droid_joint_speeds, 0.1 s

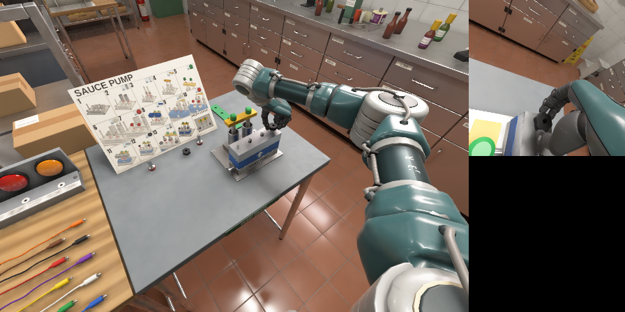R joints 81 49 -87 78 55 -106 124, 591 -374 986, 1 1 -100, -14 -99 -2, 23, tips 14 28 124, 24 67 125, 6 66 124, -9 40 58, -21 40 53. Torso joints 751. Base. Head -23 49. Camera 127 -34 1470, 61 -26 -75, -39 -92 0

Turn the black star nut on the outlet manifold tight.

[0.04, 0.39, -0.12, 0.66, -0.31, 0.51, -0.84, 0.75, 0.006, -0.009, 0.000, -0.011, 0.014, 0.002, 0.010, 0.016, 0.001, 0.000, 0.000, 0.000, 0.000, 0.000, 0.000, 0.000, 0.000, 0.000, 0.00, 0.00, 0.00]
